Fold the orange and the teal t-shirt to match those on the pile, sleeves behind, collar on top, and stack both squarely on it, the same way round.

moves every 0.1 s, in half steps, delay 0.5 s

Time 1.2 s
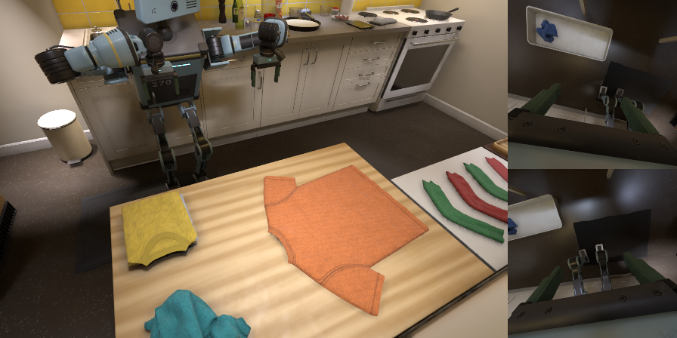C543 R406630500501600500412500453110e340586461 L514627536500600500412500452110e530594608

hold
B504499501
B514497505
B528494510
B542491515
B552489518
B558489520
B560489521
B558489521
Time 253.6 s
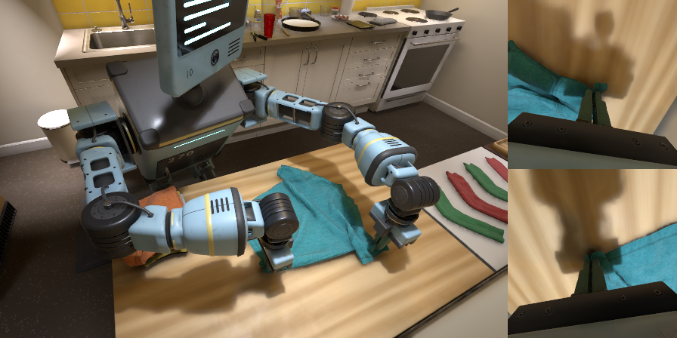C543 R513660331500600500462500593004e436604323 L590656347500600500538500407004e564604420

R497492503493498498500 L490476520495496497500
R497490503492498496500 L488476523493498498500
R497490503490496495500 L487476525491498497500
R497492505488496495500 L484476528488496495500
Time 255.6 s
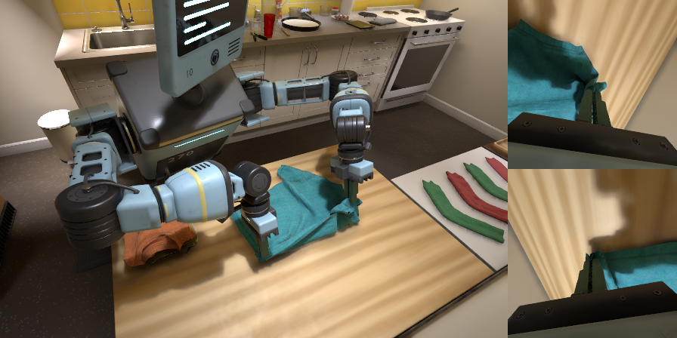C543 R510654337520591464457541580004e430594321 L574643375520591464545459421004e579597469

R497506503492498496500 L489524518492500496500
R497506503492500496500 L491524518492500496500
R497506503493500498500 L493522517494500495500
R499506503495500497500 L493520513495500497500
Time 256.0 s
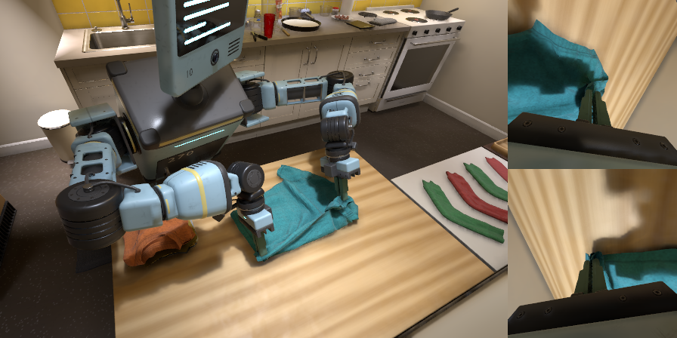C543 R509656338524587457458550576003e430594321 L571647381525587457544450425004e579601478

R498506501 L495518510496500499500
R500504500497500499500 L495512506
hold
hold
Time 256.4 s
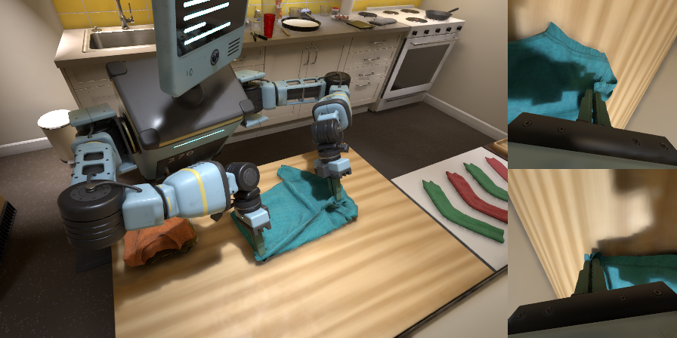C543 R508657339528583452459555572003e431594321 L569653385528583452542445428004e578605484

hold
L500500500499500498500
hold
L500500500
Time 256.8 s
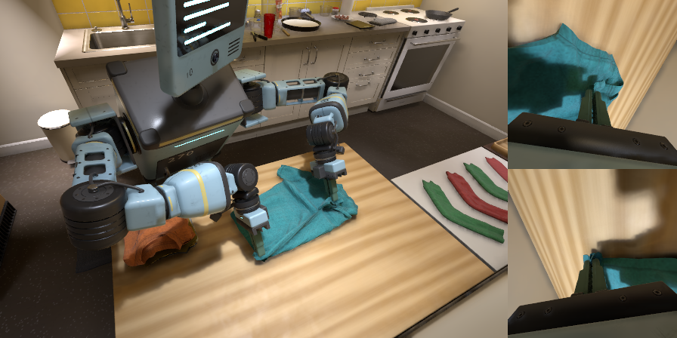C543 R508658339529582450459557571003e431594322 L568656387529582450541443429004e578607487

hold
hold
R497498505 L501500502
R494498508497500499500 L499502503
R493498511495500497500 L497502503
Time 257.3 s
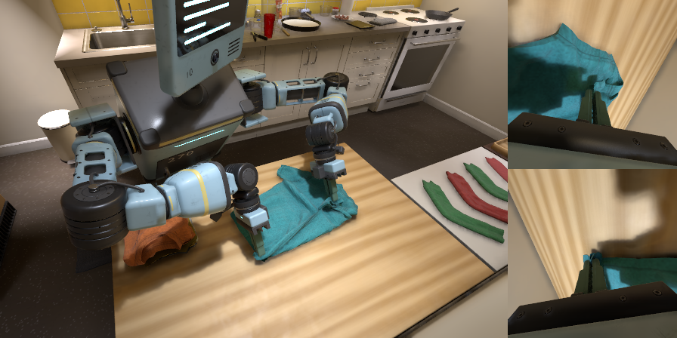C543 R508658339529582450459557571003e431594322 L568656387529582450541442429004e578607487

R493498513492500496500 L495502504
R494500514492500496500 L495502504
R492502515492500496500 L495504504
R493504513492500496500 L497504503
R495504510492500496500e511496507 L497504503
R497506509495500497500e508498504 L497504503
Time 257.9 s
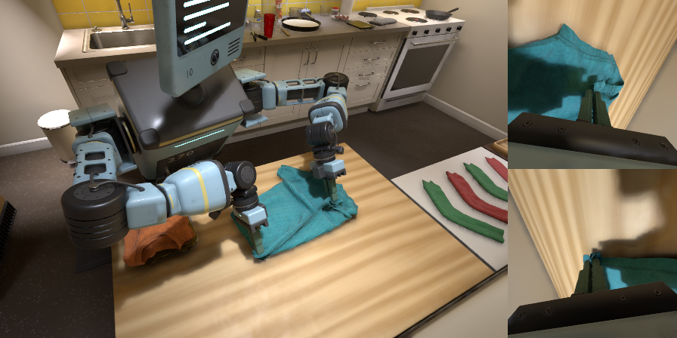C543 R507658340530581449460559570003e432594322 L568656387529582450541442429004e578607487

R496506508497500497500e508500506
R497504505497500499500 L498502501e501494502
hold
hold
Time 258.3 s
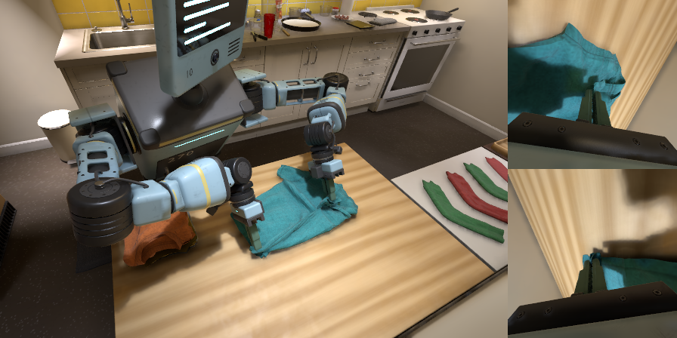C543 R506658343532577444462564566003e434594323 L567657388529582450541442429004e578608487

hold
hold
hold
hold
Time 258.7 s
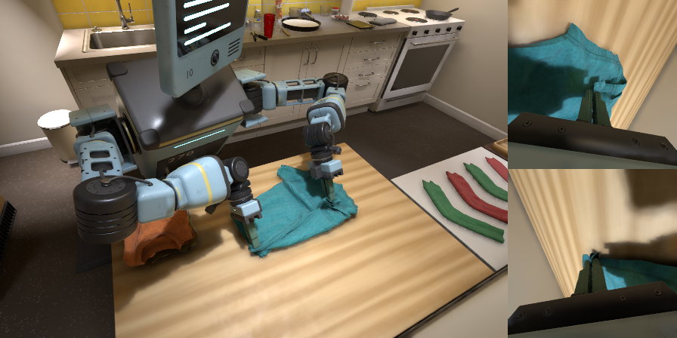C543 R505659345534574442463567564004e435593324 L566657388529582450541442429004e578607487

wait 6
R497500505500500500510 L497500503500500500510
R497500509500500500517 L494500508500500500516
R494500514 L493498513
R494500514500500500507 L492498513500500500523
R492496515 L492496513
R492494513500500500503 L492494513500500500526
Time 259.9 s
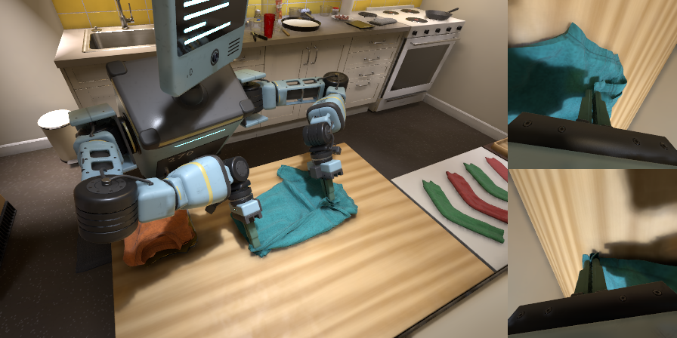C543 R505659345533574442463567564004e435593324 L566657388529582450541442429004e577607487

R493490513 L493492511
R495492510 L494494508
R497496505 L497496505
hold
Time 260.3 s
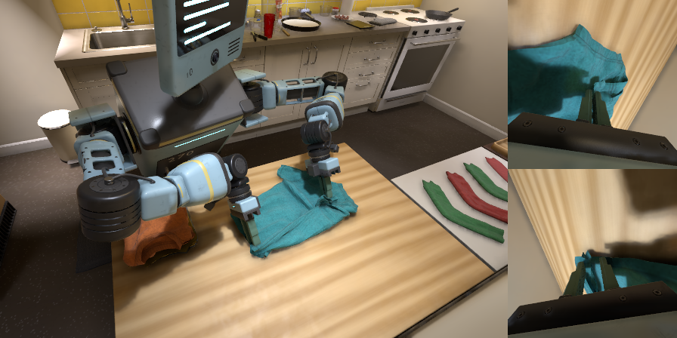C543 R504659348534574442463567564027e436593325 L564657391529582450541442429012e577607489

hold
hold
hold
hold
